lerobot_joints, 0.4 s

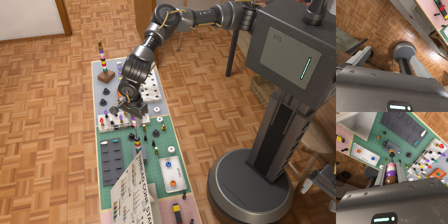R joints 102 20 -119 60 -73 21 -66, 654 -279 251, 0 0 -100, 30 -96 0, 25. L joints -39 135 41 107 -71 29 142, 484 402 402, 0 0 -100, 0 -100 0, 110. Torso joints 838. Camera 1032 405 1160, -42 -52 -74, -78 63 0
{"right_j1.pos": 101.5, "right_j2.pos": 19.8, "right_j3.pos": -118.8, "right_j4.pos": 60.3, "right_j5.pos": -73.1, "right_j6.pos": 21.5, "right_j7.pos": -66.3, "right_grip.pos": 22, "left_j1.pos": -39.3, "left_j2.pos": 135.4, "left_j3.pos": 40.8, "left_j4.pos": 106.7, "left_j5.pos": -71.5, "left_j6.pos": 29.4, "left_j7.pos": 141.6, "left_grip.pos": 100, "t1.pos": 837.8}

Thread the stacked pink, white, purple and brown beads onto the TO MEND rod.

{"right_j1.pos": 98.9, "right_j2.pos": 19.7, "right_j3.pos": -119.1, "right_j4.pos": 59.4, "right_j5.pos": -71.1, "right_j6.pos": 20.2, "right_j7.pos": -66.2, "right_grip.pos": 0, "left_j1.pos": -39.3, "left_j2.pos": 135.4, "left_j3.pos": 40.8, "left_j4.pos": 106.6, "left_j5.pos": -71.5, "left_j6.pos": 29.4, "left_j7.pos": 141.6, "left_grip.pos": 100, "t1.pos": 837.8}
